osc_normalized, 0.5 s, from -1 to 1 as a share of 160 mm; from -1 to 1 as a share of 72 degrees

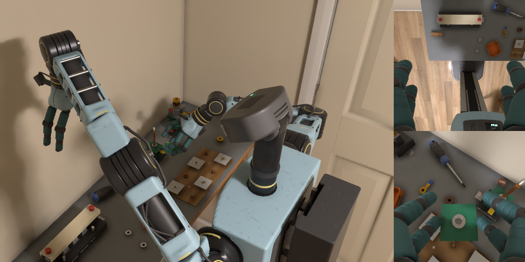R 502 -304 155, 54 44 -72, 63 -78 -1, 55, tips 19 -35 131, 19 36 131, -19 31 131, -19 -32 131. L 505 119 514, 0 0 -100, 0 -100 0, 112, tips 19 66 131, 19 -66 131, -19 -66 131, -19 66 131. Base. Camera -214 786 1302, 38 -67 -64, -86 -51 3

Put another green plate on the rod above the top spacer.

[0.492, -0.225, 0.089, 0.003, -0.004, -0.418, 0.02, 0.000, 0.000, 0.000, 0.000, 0.000, 0.000, 0.000, 0.000, 0.000, 0.000, 0.000, 0.000, 0.000, 0.000, 0.000, 0.000, 0.000, 0.000, -1.00, 0.000, 0.000, 0.000, 0.000, 0.000, 0.000, 0.000, 0.000, 0.000, 0.000, 0.000, 0.000, 0.000, 0.000, 0.000]
